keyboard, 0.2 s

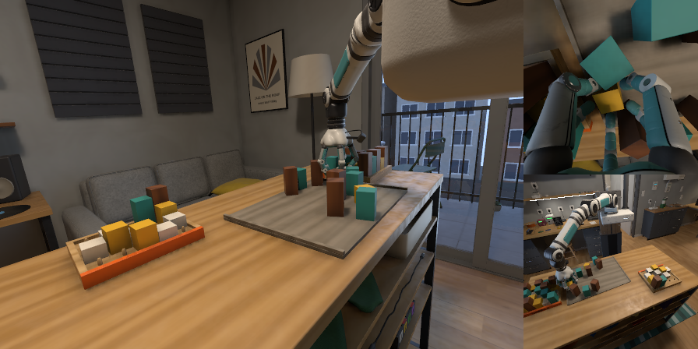R 251 198 853, 0 100 0, -94 0 34, 54, tips 0 -34 147, 34 -11 147, 21 28 147, -21 29 146, -34 -11 146. Base. Camera 257, -2 22 98, 100 8 0

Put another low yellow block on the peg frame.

> f4 x16 thumb 0 1 0 index -2 0 0 middle -1 -1 0 ring 4 -6 0 little 6 2 0
